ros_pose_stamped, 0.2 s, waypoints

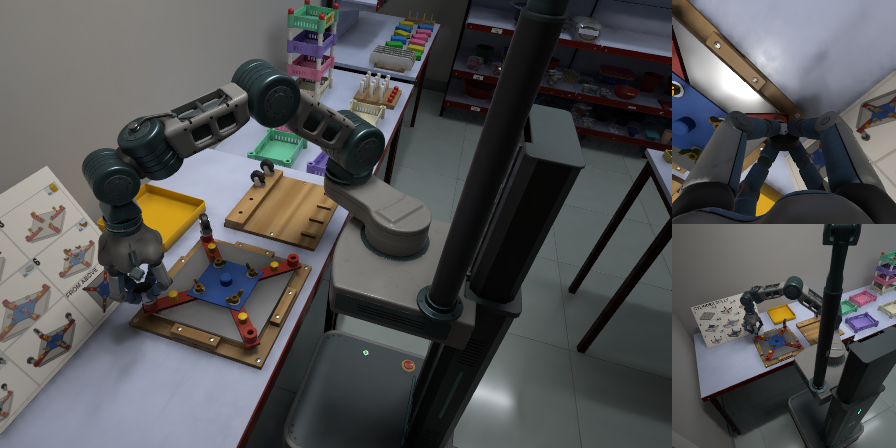R 495 314 81, 0 1 -100, 100 -1 0, 20, tips 0 -19 155, 19 0 156, 0 20 156, -20 0 156. Base. Camera 23 777 754, 17 -75 -63, -95 -29 9
pose: {position: {x: 0.4951, y: 0.3137, z: 0.0807}, orientation: {x: -0.712, y: -0.702, z: -0.003, w: 0.001}}
gripper: {position: 0.0200}
thumb: {thumb_x: 0.0000, thumb_y: -0.0191, thumb_z: 0.1554}
index: {index_x: 0.0193, index_y: 0.0000, index_z: 0.1558}
middle: {middle_x: 0.0000, middle_y: 0.0198, middle_z: 0.1558}
ring: {ring_x: -0.0198, ring_y: 0.0000, ring_z: 0.1557}
base: {forward: 0.0000, left: 0.0000, turn_left: 0.000}

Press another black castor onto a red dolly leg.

pose: {position: {x: 0.4951, y: 0.3138, z: 0.0801}, orientation: {x: -0.712, y: -0.702, z: -0.002, w: 0.002}}
gripper: {position: 0.0059}
thumb: {thumb_x: 0.0000, thumb_y: -0.0111, thumb_z: 0.1509}
index: {index_x: 0.0063, index_y: 0.0000, index_z: 0.1473}
middle: {middle_x: 0.0000, middle_y: 0.0058, middle_z: 0.1478}
ring: {ring_x: -0.0063, ring_y: 0.0000, ring_z: 0.1477}
